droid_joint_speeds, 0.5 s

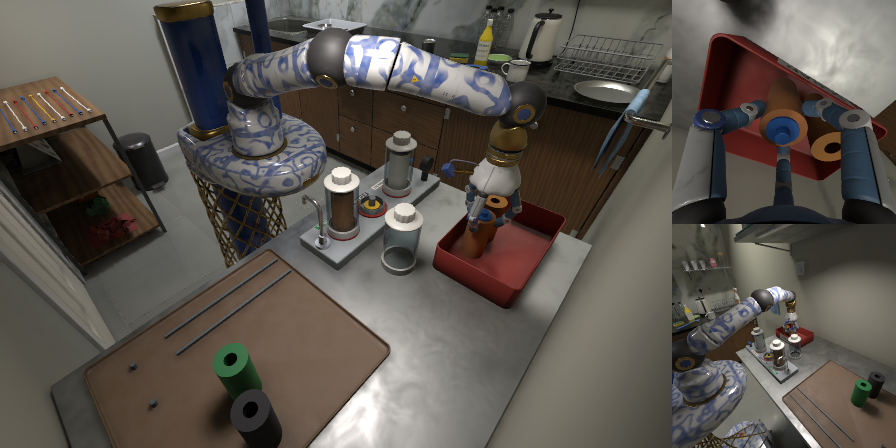R joints 6 66 46 53 -42 75 -58, 666 138 103, 0 1 -100, 2 100 1, 47, tips 0 -31 146, 27 16 146, -29 16 146. Torso joints 578. Base. Camera 818 -453 582, -53 52 -67, 73 69 -4

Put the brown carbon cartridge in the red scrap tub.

[0.05, -0.16, -0.01, -0.06, 0.16, 0.16, 0.30, 0.54, 0.000, -0.020, 0.001, 0.016, 0.009, 0.001, -0.017, 0.013, 0.001, 0.000, 0.000, 0.000, 0.000]
